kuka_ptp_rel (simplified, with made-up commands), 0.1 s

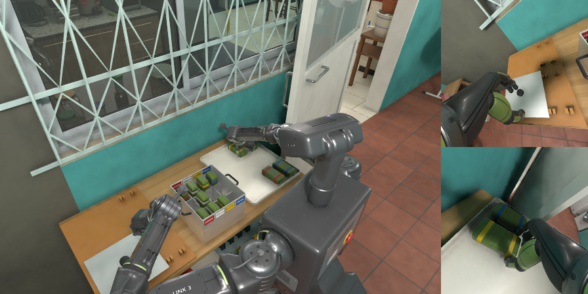R joints 80 25 -114 35 69 -73 118, 631 -427 28, 12 -1 -99, -7 -100 0, 32, tips 15 14 124, 15 79 125, 6 44 66, -10 40 59, -21 40 54. L joints 95 71 -91 132 56 -83 79, 432 282 218, 1 0 -100, -96 -28 -1, 50, tips 15 -14 124, 24 -79 125, 7 -79 125, -10 -40 66, -22 -39 60. Torso joints 337. Base. Camera -184 574 1089, 55 -56 -62, -72 -70 -1

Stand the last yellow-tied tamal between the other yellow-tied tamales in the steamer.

R: PTP_REL {A1 2.49, A2 0.99, A3 -3.17, A4 3.04, A5 2.26, A6 -0.40, A7 1.17}
R: GRIP(17.3)
L: GRIP(49.5)
